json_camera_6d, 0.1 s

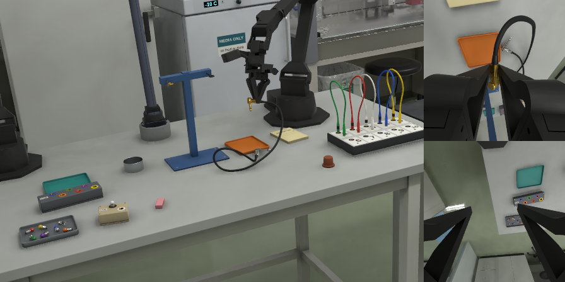R -593 -143 1557, 8 95 32, 97 -15 20, 66. L 131 -123 1825, -8 100 7, 26 8 -96, 11. Camera 674, -9 -93 -35
{"right": {"position": [-0.593, -0.143, 1.557], "rotation": [-0.242, -0.289, 0.926, 0.967, -0.153, 0.205], "gripper": 0.066}, "left": {"position": [0.131, -0.123, 1.825], "rotation": [0.963, 0.055, 0.263, 0.258, 0.083, -0.963], "gripper": 0.011}}

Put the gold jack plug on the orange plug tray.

{"right": {"position": [-0.593, -0.142, 1.557], "rotation": [-0.243, -0.287, 0.926, 0.967, -0.152, 0.206], "gripper": 0.066}, "left": {"position": [0.124, -0.089, 1.836], "rotation": [0.983, 0.035, 0.179, 0.180, -0.023, -0.983], "gripper": 0.001}}
